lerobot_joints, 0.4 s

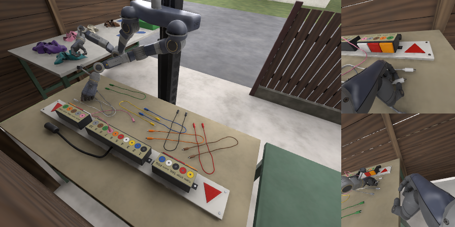R joints 78 40 -22 79 83 -107 -2, 397 -429 923, 7 81 -58, 100 -9 0, 11, tips 17 29 106, 18 66 108, 6 44 75, -10 40 66, -22 39 60. L joints -73 65 83 53 -96 -44 86, 582 -143 776, 30 -34 -89, -75 -66 0, 1, tips 18 -34 106, 19 -57 107, 6 -44 64, -10 -41 57, -22 -41 52. Torso joints 506. Base. Camera 861 804 1482, -57 -43 -70, -65 76 6
{"right_j1.pos": 78.4, "right_j2.pos": 39.6, "right_j3.pos": -22.3, "right_j4.pos": 79.4, "right_j5.pos": 82.7, "right_j6.pos": -106.6, "right_j7.pos": -2.0, "right_grip.pos": 12, "right_thumb_x.pos": 17.0, "right_thumb_y.pos": 28.6, "right_thumb_z.pos": 106.2, "right_index_x.pos": 17.5, "right_index_y.pos": 65.6, "right_index_z.pos": 108.1, "right_middle_x.pos": 6.4, "right_middle_y.pos": 43.9, "right_middle_z.pos": 74.5, "right_ring_x.pos": -9.8, "right_ring_y.pos": 39.9, "right_ring_z.pos": 65.8, "right_little_x.pos": -21.5, "right_little_y.pos": 38.8, "right_little_z.pos": 59.5, "left_j1.pos": -73.3, "left_j2.pos": 65.0, "left_j3.pos": 83.3, "left_j4.pos": 53.3, "left_j5.pos": -96.4, "left_j6.pos": -44.0, "left_j7.pos": 85.5, "left_grip.pos": 1, "left_thumb_x.pos": 18.3, "left_thumb_y.pos": -34.0, "left_thumb_z.pos": 106.0, "left_index_x.pos": 18.6, "left_index_y.pos": -56.8, "left_index_z.pos": 107.3, "left_middle_x.pos": 6.2, "left_middle_y.pos": -43.5, "left_middle_z.pos": 63.7, "left_ring_x.pos": -9.6, "left_ring_y.pos": -40.6, "left_ring_z.pos": 57.1, "left_little_x.pos": -21.5, "left_little_y.pos": -40.8, "left_little_z.pos": 51.6, "t1.pos": 505.6, "forward.pos": 0.0, "left.pos": 0.0, "turn_left.pos": 0.0}

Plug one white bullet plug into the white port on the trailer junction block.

{"right_j1.pos": 78.4, "right_j2.pos": 39.6, "right_j3.pos": -22.3, "right_j4.pos": 79.4, "right_j5.pos": 82.7, "right_j6.pos": -106.6, "right_j7.pos": -2.1, "right_grip.pos": 11, "right_thumb_x.pos": 16.9, "right_thumb_y.pos": 28.3, "right_thumb_z.pos": 106.6, "right_index_x.pos": 17.5, "right_index_y.pos": 65.5, "right_index_z.pos": 108.2, "right_middle_x.pos": 6.3, "right_middle_y.pos": 43.7, "right_middle_z.pos": 75.0, "right_ring_x.pos": -9.9, "right_ring_y.pos": 39.9, "right_ring_z.pos": 65.6, "right_little_x.pos": -21.3, "right_little_y.pos": 38.8, "right_little_z.pos": 59.5, "left_j1.pos": -73.7, "left_j2.pos": 65.7, "left_j3.pos": 83.2, "left_j4.pos": 54.2, "left_j5.pos": -96.1, "left_j6.pos": -44.6, "left_j7.pos": 84.5, "left_grip.pos": 0, "left_thumb_x.pos": 18.2, "left_thumb_y.pos": -43.6, "left_thumb_z.pos": 101.4, "left_index_x.pos": 20.6, "left_index_y.pos": -47.2, "left_index_z.pos": 102.8, "left_middle_x.pos": 6.2, "left_middle_y.pos": -45.5, "left_middle_z.pos": 62.7, "left_ring_x.pos": -9.8, "left_ring_y.pos": -42.9, "left_ring_z.pos": 55.6, "left_little_x.pos": -21.3, "left_little_y.pos": -41.0, "left_little_z.pos": 51.2, "t1.pos": 505.6, "forward.pos": 0.0, "left.pos": 0.2, "turn_left.pos": 0.0}
